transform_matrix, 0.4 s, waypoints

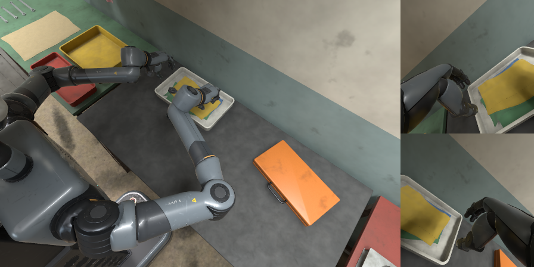R 659 -57 180, 18 -1 -98, 98 1 18, 55, tips 17 11 124, 27 83 125, 6 82 125, -13 41 66. L 658 205 179, 18 0 -98, -98 -1 -18, 52, tips 16 -12 124, 27 -81 125, 6 -81 125, -13 -40 67. Base. Camera 194 -430 977, 36 32 -88, 67 -74 0
right matrix: -0.012 0.983 0.183 0.659 1.000 0.015 -0.012 -0.057 -0.014 0.183 -0.983 0.180; gripper: 0.055; thumb: 0.017 0.011 0.124; index: 0.027 0.083 0.125; middle: 0.006 0.082 0.125; ring: -0.013 0.041 0.066
left matrix: 0.009 -0.983 0.183 0.658 -1.000 -0.009 0.000 0.205 0.002 -0.183 -0.983 0.179; gripper: 0.052; thumb: 0.016 -0.012 0.124; index: 0.027 -0.081 0.125; middle: 0.006 -0.081 0.125; ring: -0.013 -0.040 0.067
base: 0.000 0.000 0.000

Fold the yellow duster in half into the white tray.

right matrix: -0.006 0.985 0.172 0.612 1.000 0.008 -0.010 -0.082 -0.011 0.172 -0.985 0.190; gripper: 0.069; thumb: 0.017 0.004 0.124; index: 0.028 0.088 0.125; middle: 0.006 0.089 0.125; ring: -0.014 0.041 0.066
left matrix: 0.009 -0.985 0.172 0.611 -1.000 -0.010 -0.003 0.219 0.004 -0.172 -0.985 0.188; gripper: 0.066; thumb: 0.016 -0.006 0.124; index: 0.027 -0.088 0.125; middle: 0.006 -0.088 0.125; ring: -0.013 -0.041 0.067
